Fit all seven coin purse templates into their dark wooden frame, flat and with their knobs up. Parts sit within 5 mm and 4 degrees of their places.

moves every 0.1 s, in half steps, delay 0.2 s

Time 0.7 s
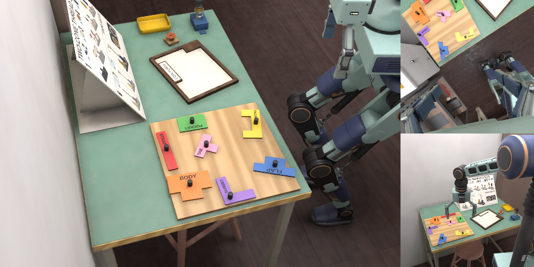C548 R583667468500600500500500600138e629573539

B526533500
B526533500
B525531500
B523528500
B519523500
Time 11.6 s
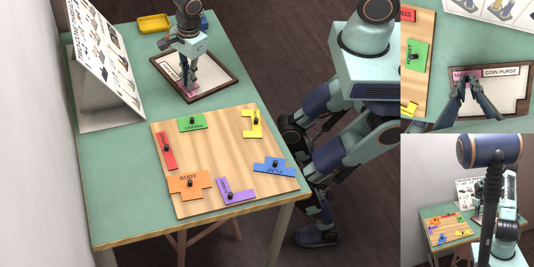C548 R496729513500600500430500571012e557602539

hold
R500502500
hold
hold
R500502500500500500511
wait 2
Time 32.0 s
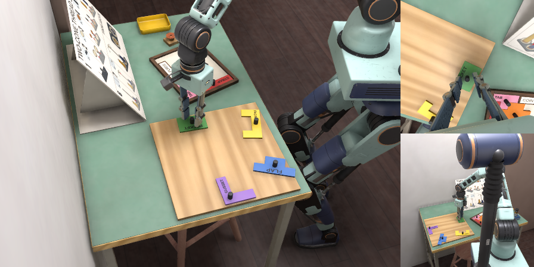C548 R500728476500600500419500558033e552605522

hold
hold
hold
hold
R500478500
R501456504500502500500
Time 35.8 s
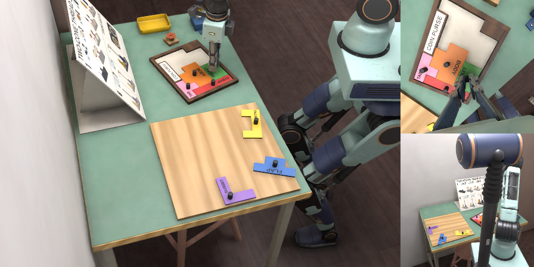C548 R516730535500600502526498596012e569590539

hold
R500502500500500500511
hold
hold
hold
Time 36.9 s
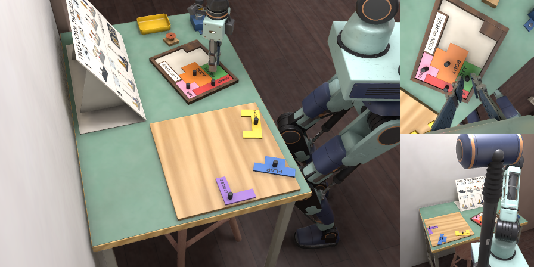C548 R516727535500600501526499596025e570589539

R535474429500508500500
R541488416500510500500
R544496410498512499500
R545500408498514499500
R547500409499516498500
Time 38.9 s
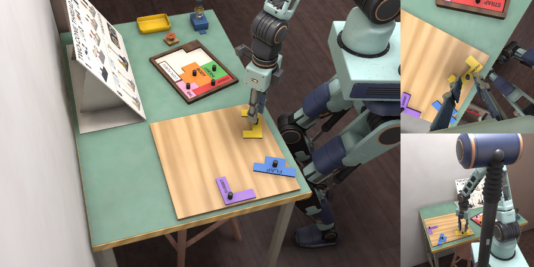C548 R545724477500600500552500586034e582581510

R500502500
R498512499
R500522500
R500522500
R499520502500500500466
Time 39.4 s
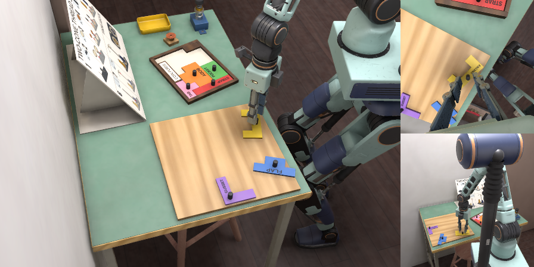C548 R545725477500600500552500586034e581582510

R499512502
R500506500
hold
hold
R500478500
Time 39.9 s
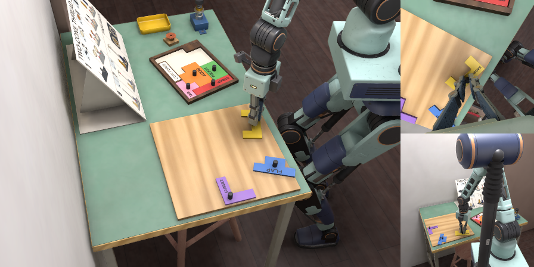C548 R545729477500600500552500586012e578584508

R497456503500498500500
R484446523500486500500
R465450545500470500500
R448464565500452500500
R438482579502436501500
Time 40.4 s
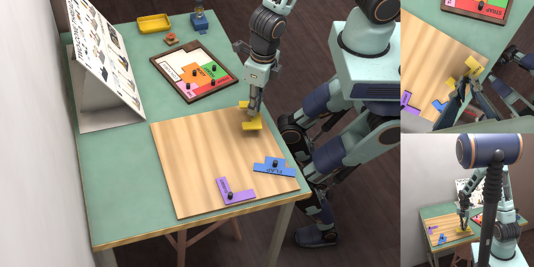C548 R543720480500600500545500589012e584580512

R437496581502428501500
R440500577502424501500
R443500574502422501500
R444500570502422501500
R447500569499424502500
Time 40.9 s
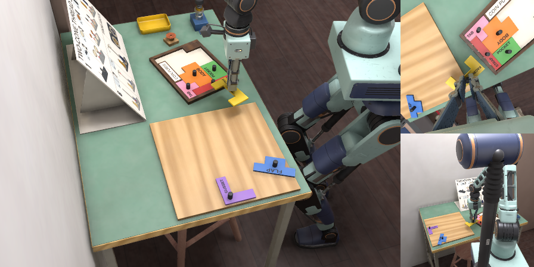C548 R527716501500600500484500599012e580581526

R447500569499422502500
R446500571501422502500e479528563
R444500570501424502500
R441500575501424502500
R441500575502426501500
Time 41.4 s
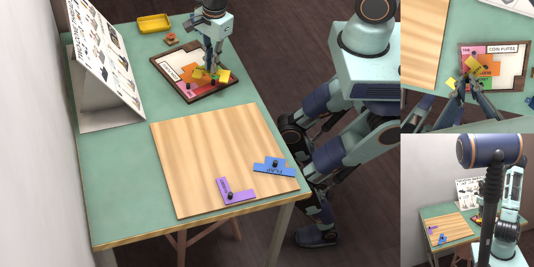C548 R512716519500600500422500563012e574587541

R443502574502432501500
R446506573499440502500
R456518559499456502500
R468530543501472502500
R482534520501486502500
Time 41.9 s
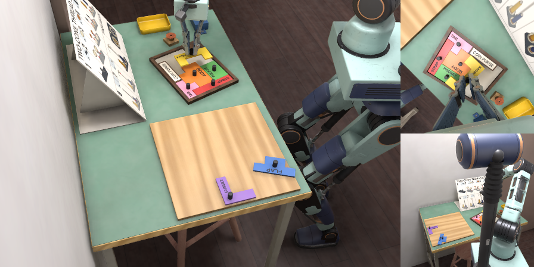C548 R497717540500600499400500506012e568598558

R495530505
R501524498
R501516498
R500508500
R500504500
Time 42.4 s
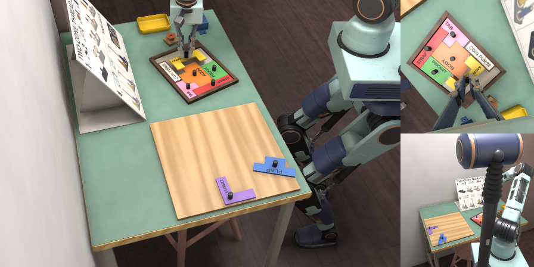C548 R494725543499600500400499496012e564605562

R500502500
R500502500
hold
hold
hold
R501504498503498497500
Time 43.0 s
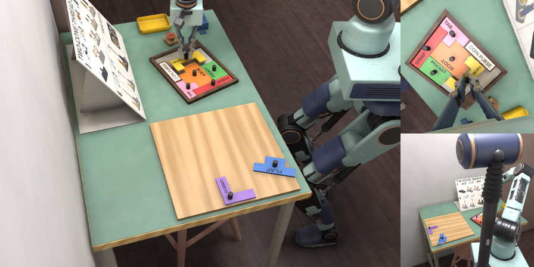C548 R494726544499600500400499496012e563606562

R501510498
R501514498501500496500
R500512500
R501510498500500500500
R501508498
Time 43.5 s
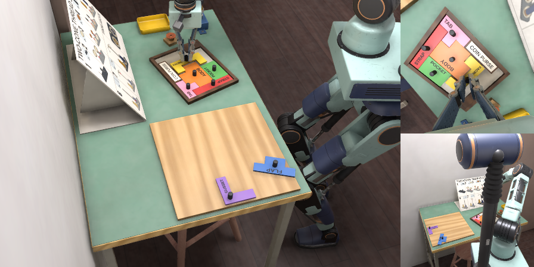C548 R494728543502600501400502496012e561607561

hold
R500502500
hold
hold
hold
R500500500500500500511
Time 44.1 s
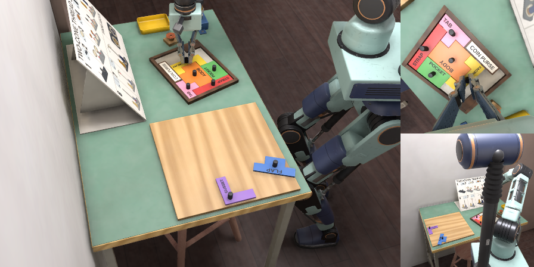C548 R494730543502600501400502496012e561608561

hold
hold
hold
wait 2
R500476500500500500511
R502454494
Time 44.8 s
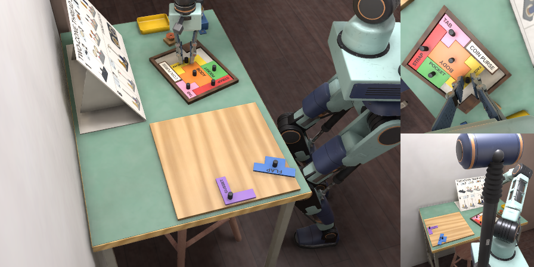C548 R494730543502600501400502496023e561608561

R509450467500496500500
R515460436500490500500
R520474410500486500500e504478468
R525490399500484500500e495486465
R526498393500482500500
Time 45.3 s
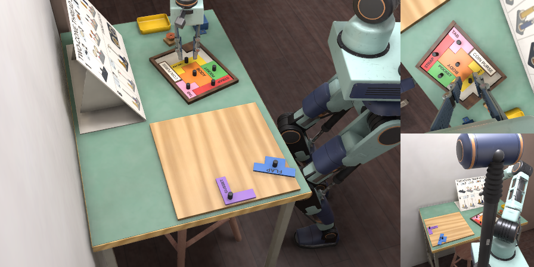C548 R495720536501600501400501492034e564602557

R527500389500480500500
R527500391498480499500
R526500393498480499500
R526500395500478500500
R524500393500476500500
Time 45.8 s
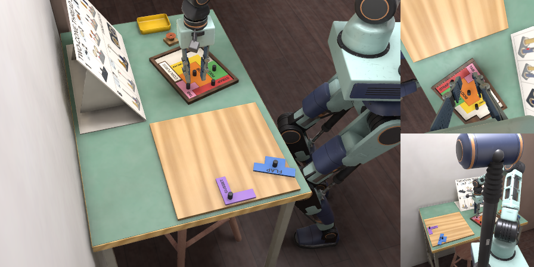C548 R502719510501600502403501477034e562599546

R525500391498476499500
R526500393498476499500e479514455
R528500394498476499500e479516453
R527500391498476501500e481518447
R524500393498476501500
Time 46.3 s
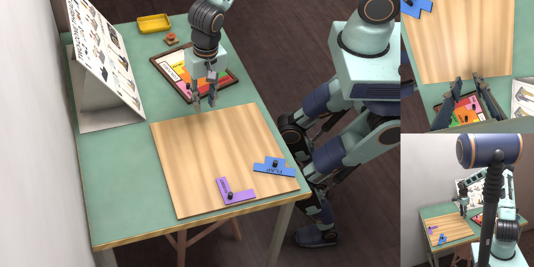C548 R509719478501600501411501455034e557600532

R526500395498476499500
R526500393500478500500
R526500393500478500500
R526500393498480501500
R526500395498482501500
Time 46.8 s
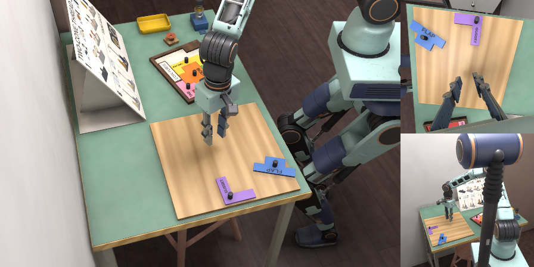C548 R516719448500600501423501436034e552606515

R524502401498484499500
R522504409498486499500
R516510430499490502500e497534450
R514514448499492502500e497528464
R508516469
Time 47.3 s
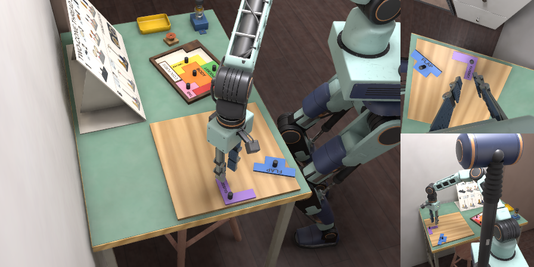C548 R522719423501600501434501425034e550615496

R504514485498498499500
R500510494
R499506498
hold
R502502501
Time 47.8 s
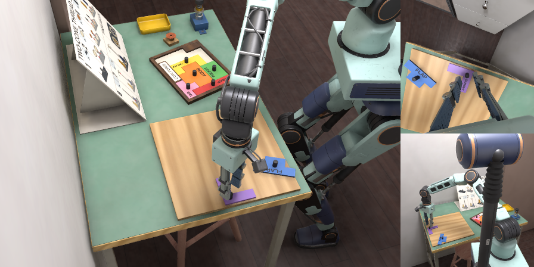C548 R525723413500600500438500421034e550620490

hold
hold
R500510500
R500520500
R502524501
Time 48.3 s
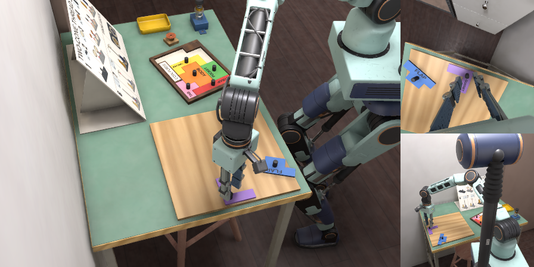C548 R525724413500600500438500421034e550620490

R502520501500500500466
R500514500
hold
hold
hold
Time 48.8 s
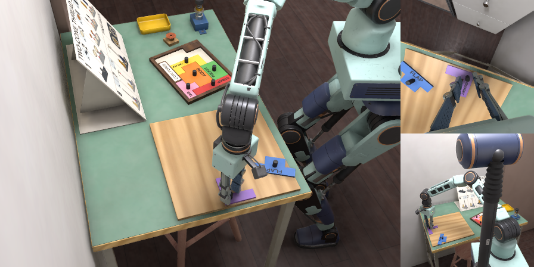C548 R525729413500600500438500421028e549623489

R500500500
hold
hold
hold
R500476500
R499454504500502500500
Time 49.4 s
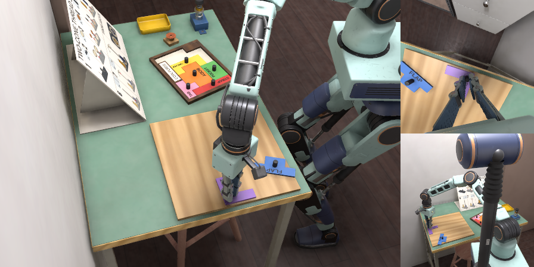C548 R525729413500600500438500421011e549623489

R496444530500512500500
R492452562500524500500
R486468592500536500500
R485484606501546498500
R484496609501552498500
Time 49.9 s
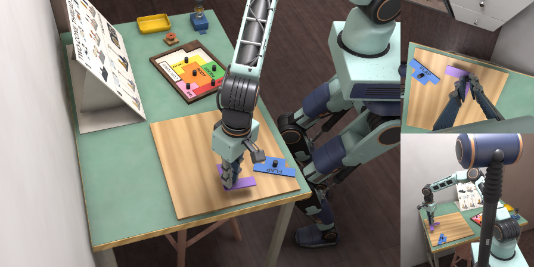C548 R524720417500600500433500425011e551614495

R484498609501558498500e518460567
R484500609502560499500
R481500611502564499500
R484500609501568498500
R483500611501570498500
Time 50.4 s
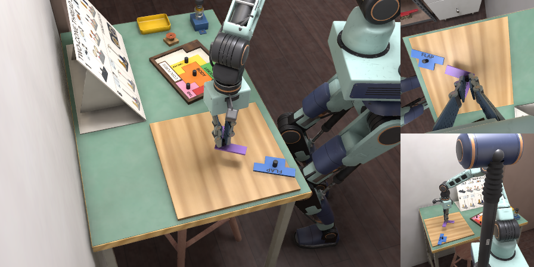C548 R520717449499600500405499470011e557601514

R483500611502570499500
R483500611502572501500
R484500609500574500500
R483498611501574498500
R481500611501574498500
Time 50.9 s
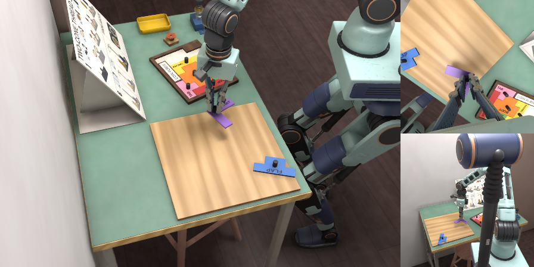C548 R515717479500600500406500535011e565592526

R483500611502572501500e519492532
R483500611502570501500
R483500611500568500500
R484500609500566500500
R484500609502564501500
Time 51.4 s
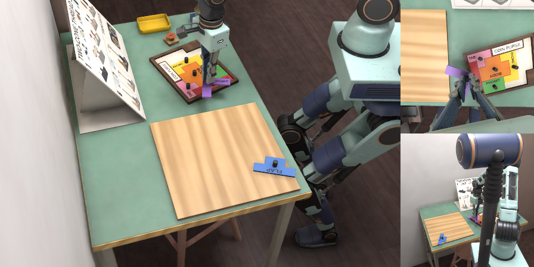C548 R511717509500600500452500587011e571588535

R484500609502560501500
R484500609501556498500
R484502607500552500500
R486506602502546501500
R487514581502534501500
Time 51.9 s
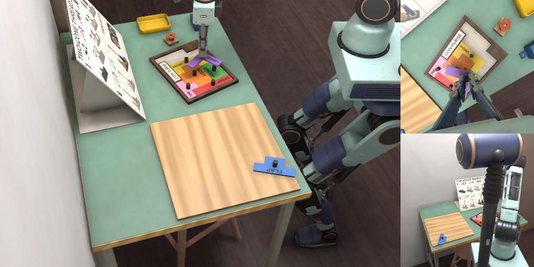C548 R507716539500600500509500600011e572589542

R491526560500522500500
R495534534502512501500
R499532512
R500524500
R501518498
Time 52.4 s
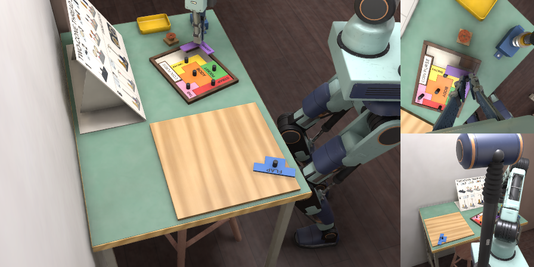C548 R504722559500600500537500593011e569594549

R499510498
R501504498
R500502500
hold
R500502500
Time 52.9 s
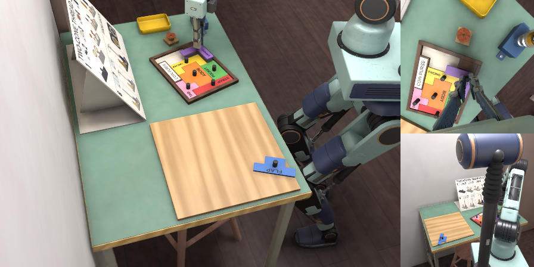C548 R504726559500600501537499593011e567596549

hold
hold
hold
R501504498
R501508496
R501512498
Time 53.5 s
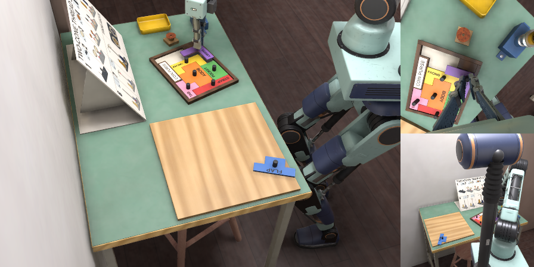C548 R504727559500600501537499593011e566596549

R500512500
R500510500
R500506500
R500504500
hold
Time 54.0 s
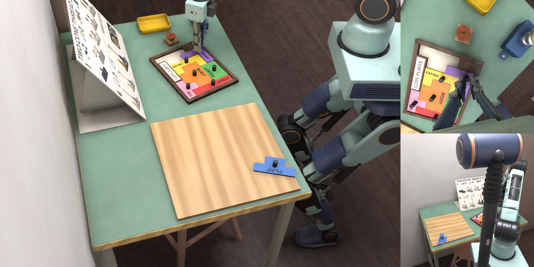C548 R504729558500600501537499593011e565597549

hold
hold
R500500500500502500511
hold
hold
hold
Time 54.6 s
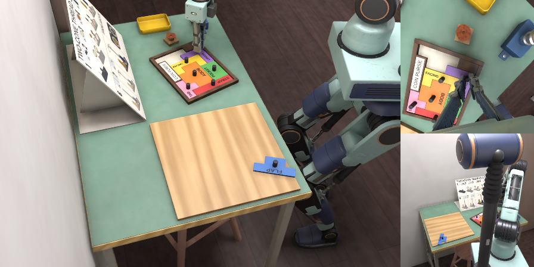C548 R504730558500600501537499593012e565597549

hold
hold
R500478500500500500511
R503456495500498500500e525478500
R514450471500494500500
R525458445498492499500
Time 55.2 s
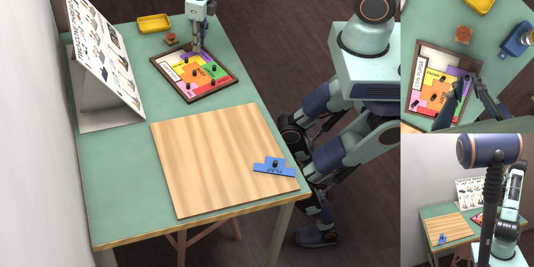C548 R504728558500600501538499593024e566597549

R534476418498488499500
R541490405500484500500
R542498402501480498500
R542498402501478498500
R543500400498478499500
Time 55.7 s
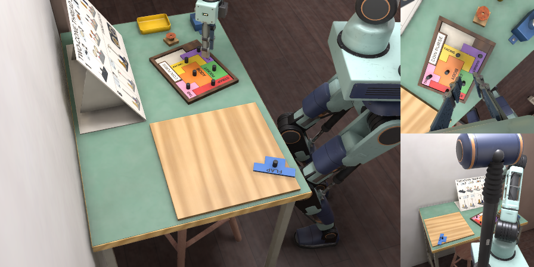C548 R512719539499600500527500596034e574588542

R543500398498478499500
R542500402498476499500
R542500402498474499500
R544500402501476498500
R543500400501476498500
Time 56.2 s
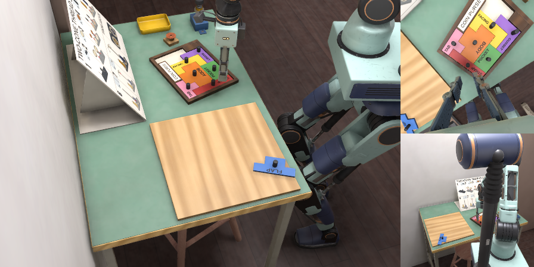C548 R524719512500600500505500600034e578583531

R543500400498474499500
R543500400498474499500
R543500400498474499500e496502470
R543500400498476499500
R544500402498476499500
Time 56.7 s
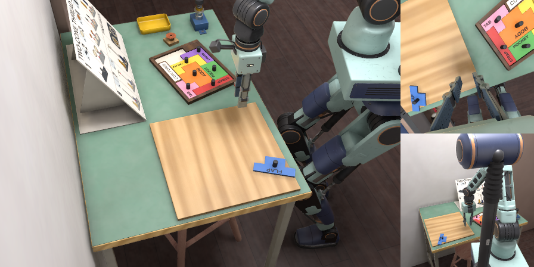C548 R534719488500600500483499599034e580582520

R544500402498478499500
R543500400499478498500
R542500402499480498500
R540504409500482500500
R536504418500486500500
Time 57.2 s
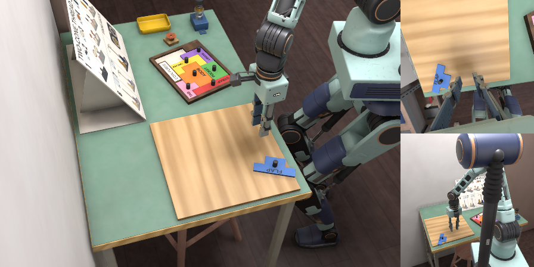C548 R546719461500600500462500592034e579583509

R530508433498490499500
R521514452498492499500
R512516470
R504514485
R503510497
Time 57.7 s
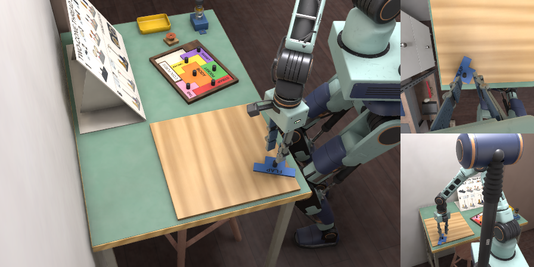C548 R555721440500600501450500587034e577588497

R500506500
R500504500
hold
hold
hold
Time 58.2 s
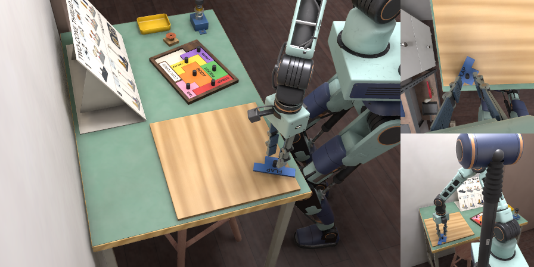C548 R555724438500600500450500587034e576589495

R500510500
R498522499
R498524499
R498520499500498500466
R500512500
R500506500
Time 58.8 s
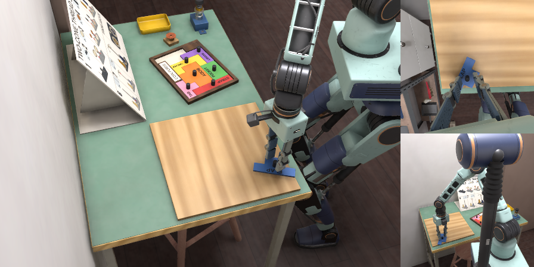C548 R555727438501600500450500587034e574591493

hold
hold
hold
hold
R500476500
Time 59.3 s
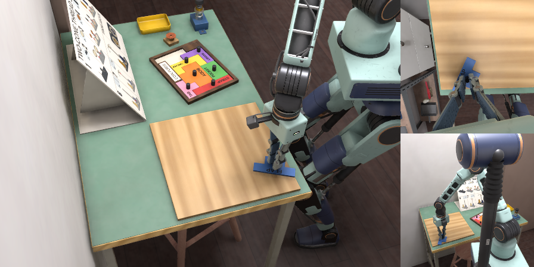C548 R555729438501600500450500586012e573592492

R497454505500502500500
R483446526500512500500
R466452551500522500500e517472554
R450468574500534500500
R442486586500542500500
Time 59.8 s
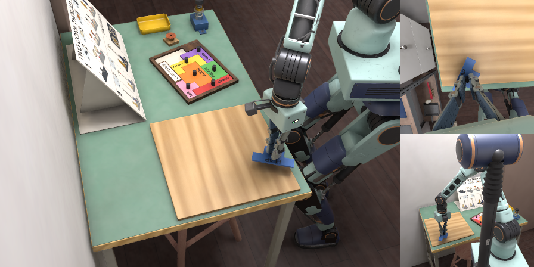C548 R553720442500600500455500589011e577588497

R439496591500550500500
R438500593500554500500
R438500593500558500500
R439500591502560501500
R439500591502564501500
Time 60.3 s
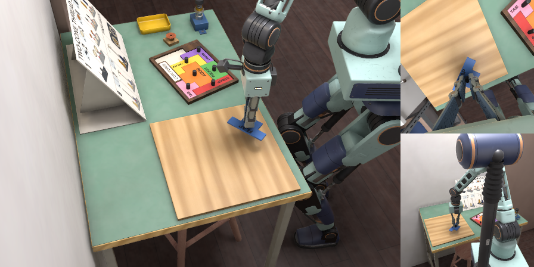C548 R537717466500600499498501600011e579583510

R438500593502566501500
R436500595502566501500
R438500593502568501500
R439500591500568500500
R438500593499568502500
